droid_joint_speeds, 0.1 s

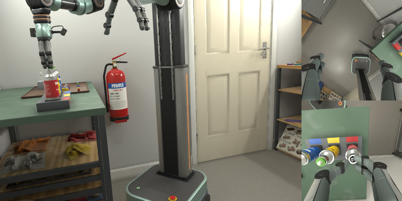R joints 48 -12 40 -8 -89 -40, 638 -118 1035, 0 0 -100, 65 76 0, 9, tips 0 -13 145, 12 13 147, -12 12 147. L joints 39 -1 77 -1 -115 90, 596 233 1135, 0 0 -100, 0 -100 0, 126, tips 0 75 145, 12 -74 147, -12 -74 147. Torso joints 945. Base. Camera 1215 728 1058, -81 -55 -20, -55 84 -6

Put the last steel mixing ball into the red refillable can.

[-0.15, 0.03, 0.50, 0.00, -0.33, -0.09, 0.85, 0.000, -0.014, 0.003, 0.000, 0.015, 0.000, 0.000, 0.020, -0.001, 0.00, 0.00, 0.00, 0.00, 0.00, 0.00, 0.00, 0.000, 0.000, 0.000, 0.000, 0.000, 0.000, 0.000, 0.000, 0.000, 0.000, 0.000, 0.000, 0.00]
